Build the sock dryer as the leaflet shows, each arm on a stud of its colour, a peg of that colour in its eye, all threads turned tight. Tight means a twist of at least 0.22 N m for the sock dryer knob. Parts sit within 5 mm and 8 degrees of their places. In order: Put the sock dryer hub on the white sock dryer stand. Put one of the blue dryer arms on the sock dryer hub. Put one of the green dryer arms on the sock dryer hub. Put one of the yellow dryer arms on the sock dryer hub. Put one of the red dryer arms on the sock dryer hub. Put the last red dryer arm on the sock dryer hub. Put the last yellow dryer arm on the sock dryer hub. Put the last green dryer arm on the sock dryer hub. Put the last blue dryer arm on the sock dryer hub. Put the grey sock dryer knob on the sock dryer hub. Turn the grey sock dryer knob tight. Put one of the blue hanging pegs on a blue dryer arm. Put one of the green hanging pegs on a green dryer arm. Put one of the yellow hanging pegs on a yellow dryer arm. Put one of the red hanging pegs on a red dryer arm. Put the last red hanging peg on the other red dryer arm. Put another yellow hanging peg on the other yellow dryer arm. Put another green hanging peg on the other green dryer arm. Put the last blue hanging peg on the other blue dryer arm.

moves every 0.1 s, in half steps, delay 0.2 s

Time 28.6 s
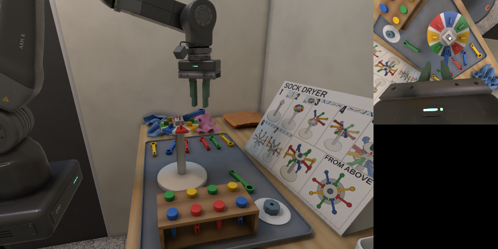C521 R511541394500600500411500545025e427444384

R564584462499442498500
R549602476499446498500
R536610488499450498500
R528612494500454497500
R520602497502460499500
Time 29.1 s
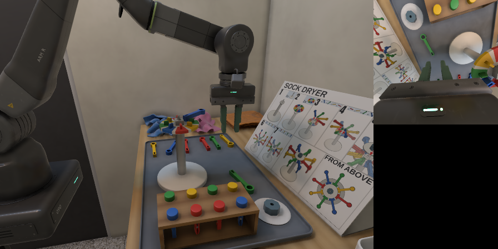C521 R530560383500600500400500496025e449457383

R513586498500470500500
R507564500499482498500
R502542499
R497522500
R497508500500500500500
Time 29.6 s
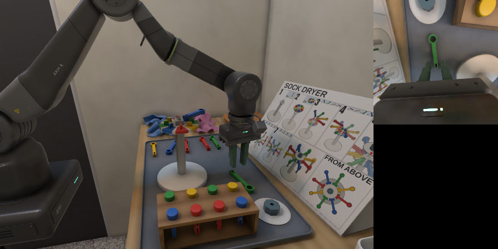C521 R536585382500600500407500464025e462471384

hold
hold
hold
R500506500
R500516500
R500528500
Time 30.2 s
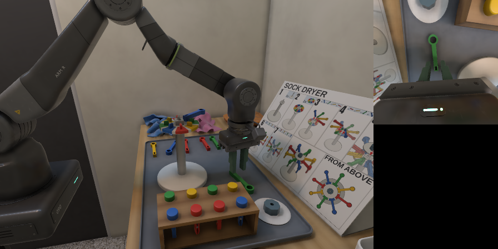C521 R536588382500600500407500464025e463472385

R500532500
R500530500
R498520501
R497510500
hold
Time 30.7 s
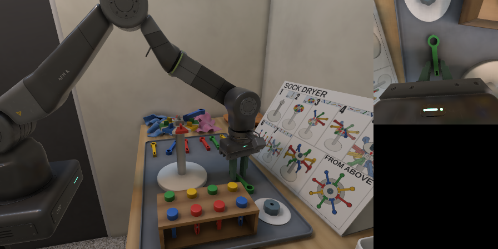C521 R536595382500600500407500464025e466476385

hold
R498498501500500500475
hold
hold
hold
hold
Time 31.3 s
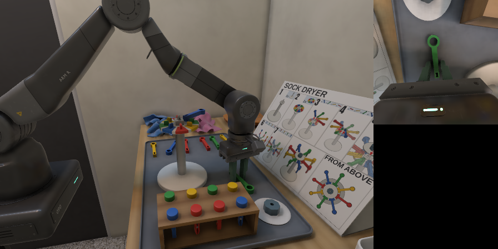C521 R536597382500600500407500464019e467477385

hold
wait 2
R499486498
R499468498500498500500
R494442499502490499500
R490418500500478500500
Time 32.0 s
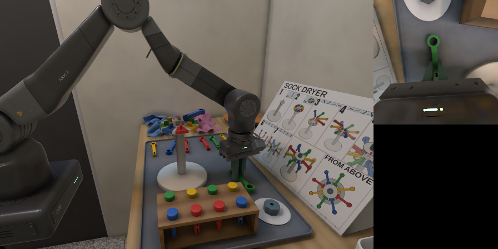C521 R536595382500600500407500463011e466476385

R481394502500458500500
R475382504500438500500
R471374504500426500500
R466374505498422501500
R454380512498416501500
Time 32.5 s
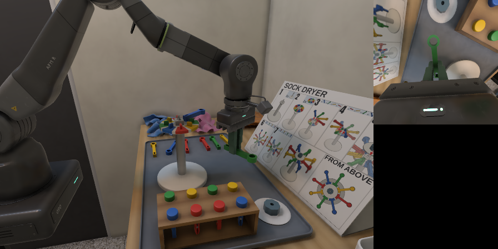C521 R532570382501600500427501432011e455463383

R440390517500412500500
R430418523500418500500
R425448526500430500500
R435478524498448501500
R452496519500466503500
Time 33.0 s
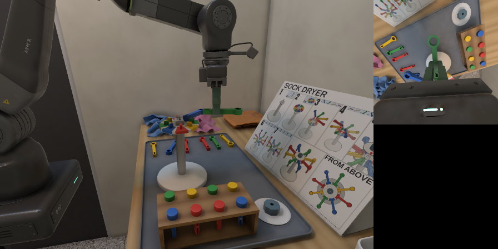C521 R518542387501600500494500400011e434447382

R473514510501482502500
R488522504
R496516501500498500500
hold
hold
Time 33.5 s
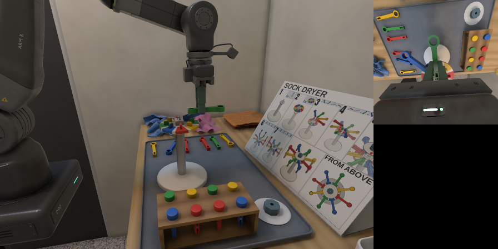C521 R509544390500600500517500401011e426443383

hold
R499498498
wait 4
R496508498
R496518498500500497500
R498522497
R499518498
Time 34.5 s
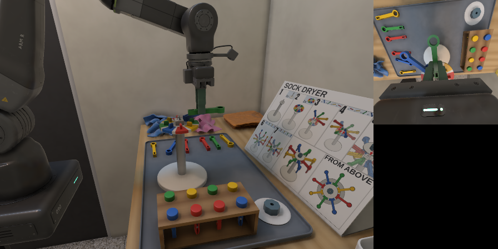C521 R509545390500600500517500401011e427444383

R497516500
R497512500
R497506500
hold
hold
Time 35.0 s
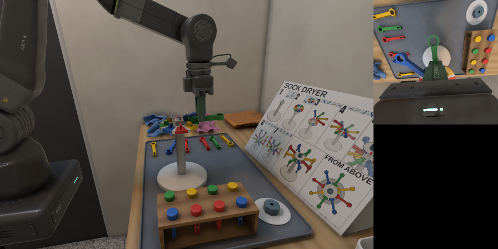C521 R509550390501600500517500401011e428444383

R498500501500500500514
hold
hold
R499500498
hold
hold
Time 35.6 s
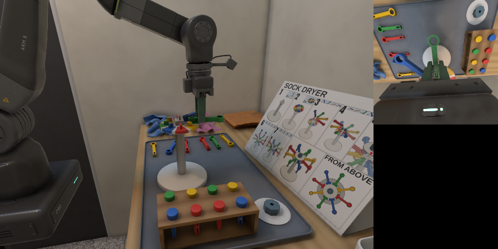C521 R509550390501600500517500401025e429445383

R497490500
R497478500
R501466504500498500500
R504456512500492500500
R510462533500482500500
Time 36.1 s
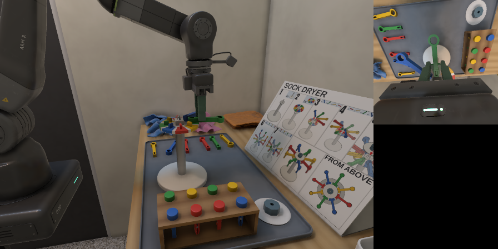C521 R509548390501600500517500401025e428444383

R520480557500468500500
R531496584498454501500
R541500604500444500500
R545506616500436500500
R546516618500430500500
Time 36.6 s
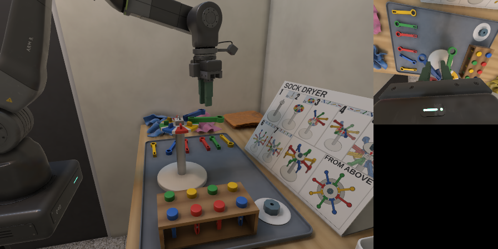C521 R515542405500600500544500410025e430446388

R547534612500426500500
R545554604502424499500
R543576590502424499500
R539592576502426499500
R537604562502428499500
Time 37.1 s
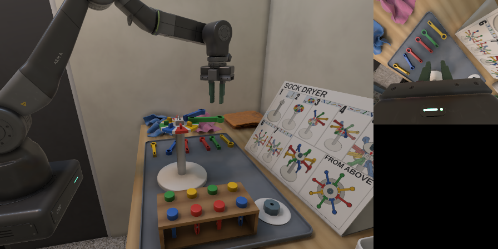C521 R528551435500600500591500458025e443460405

R534610549502432499500
R529606538502442499500
R522592529502454499500
R513568518502470499500
R506546505
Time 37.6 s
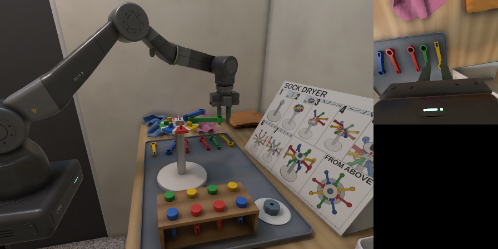C521 R537579450500600500598500517025e457481418

R500526497500496497500
R498510497
R499498498500500500500
R499496498
hold
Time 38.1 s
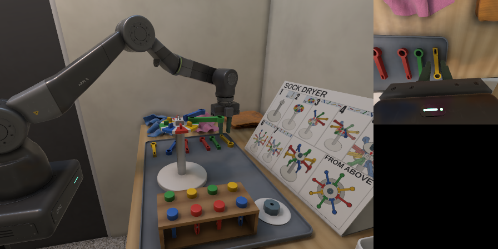C521 R538588452501600500596499527025e460489421

hold
R500506497
R500516497
R500528497
R500532497
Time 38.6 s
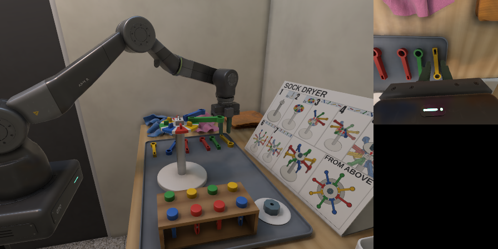C521 R538589452500600500596500527025e461489421

R500530497
R499520498
R498510497
R498502497
hold
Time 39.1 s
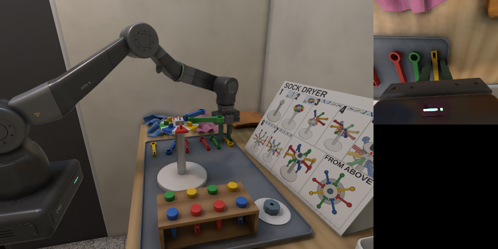C521 R539597452500600500596500527025e462493422

R499498498500502500475
hold
hold
hold
hold
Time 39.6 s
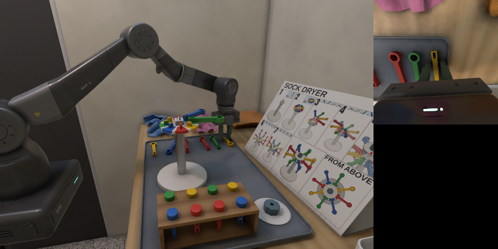C521 R539597452500600500596500526025e463494422

hold
hold
hold
R499484498
R498468497
R495444494500496500500
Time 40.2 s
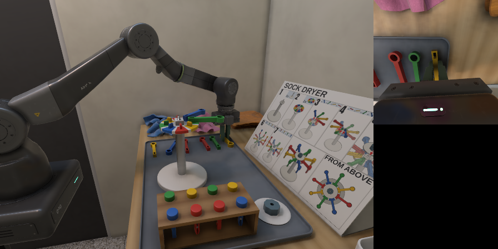C521 R539597452500600500596500526011e463494422

R490422487500494500500
R482398476500488500500
R472386463500480500500
R469382456500478500500
R468384451500478500500
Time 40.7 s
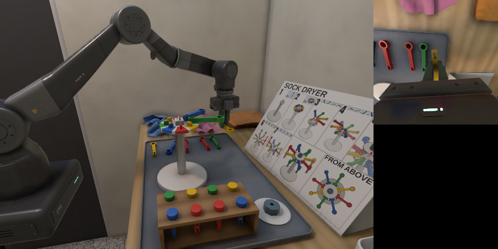C521 R536577448500600500594500533011e458483418

R466392441500476500500
R460402427498474501500
R457416412498474501500
R456434401500474500500
R454454389500474500500
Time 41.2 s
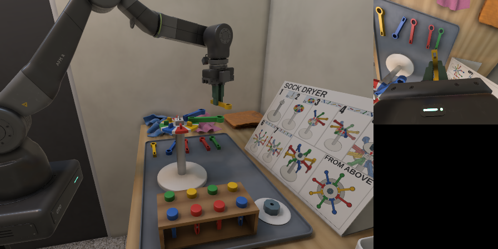C521 R527549433501600500584499554011e445462406

R455472384498476501500
R453486380498478501500
R454494379500478500500
R455498384500478500500
R460500393498480501500
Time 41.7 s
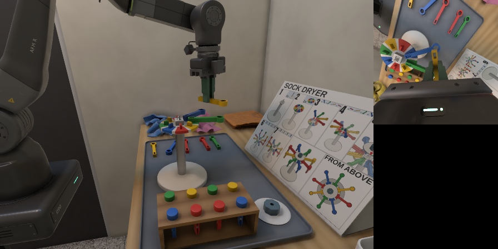C521 R515540402501600500570499571011e431447389

R467504412498484501500
R476508435500488500500
R485516464
R492520486497498500500
R496514495
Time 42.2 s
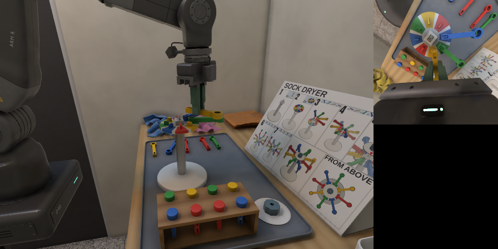C521 R506542379500600501558499581011e424442378

R497504500
hold
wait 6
R499508498
R499518498502500499500
R499522498
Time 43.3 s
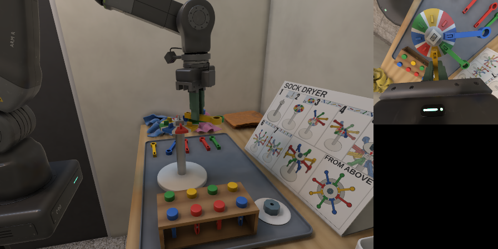C521 R506544378500600500558500581011e424442378

R499518498
R497516500
R497514500500500500500
hold
R500500500500498500500
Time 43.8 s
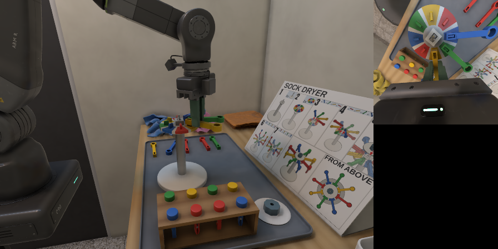C521 R506549378501600500558499581011e426443378

hold
hold
hold
R497498500500500500514
hold
hold
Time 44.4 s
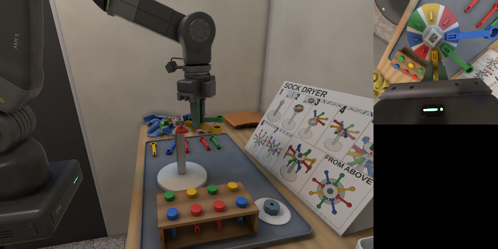C521 R506550378500600500557500582011e427443378

hold
hold
hold
R497492500
R497482500
R495468504500502500500
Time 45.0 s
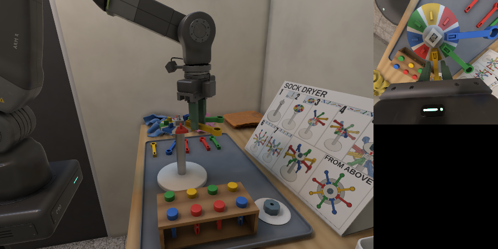C521 R506550378500600500557500582025e427443378

R494456512500506500500
R491458532500516500500
R488474557500528500500
R480486583500542500500
R474490605500554500500
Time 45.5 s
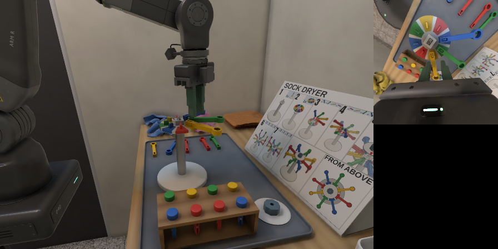C521 R505542383500600500564500577025e423441379

R472496616500558500500
R473508620500558500500
R474530615500554500500
R478556604503548500500
R485580586503538500500
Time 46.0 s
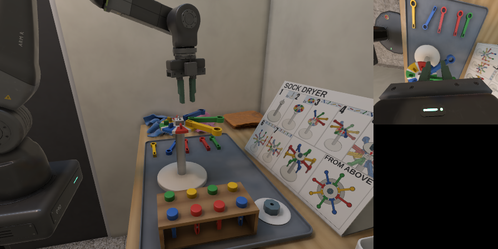C521 R499542412500600499593500537025e419441388

R490600567502524499500
R494614552500514500500
R498618537
R501612524
R499596516
